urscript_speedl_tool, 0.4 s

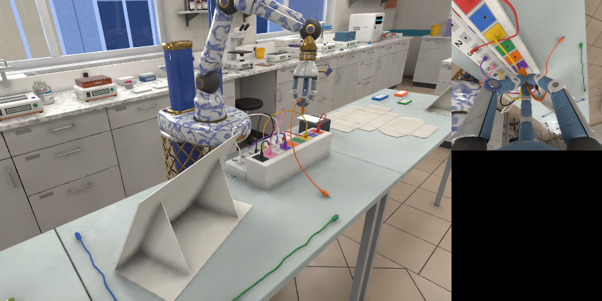R 275 313 1065, -8 98 -18, -33 -20 -92, 3, tips 0 -10 146, 8 3 147, -9 4 148. Base. Camera 593, -2 42 91, 100 4 0

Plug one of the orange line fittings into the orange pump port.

speedl(in_tool([-0.016, -0.035, 0.172, -0.26, -0.16, 0.00]), a=5)
rq_move(255)
set_thumb([0.000, 0.000, 0.000])
set_index([0.000, 0.000, 0.000])
set_middle([0.000, 0.000, 0.000])
set_base([0.000, 0.000, 0.000])
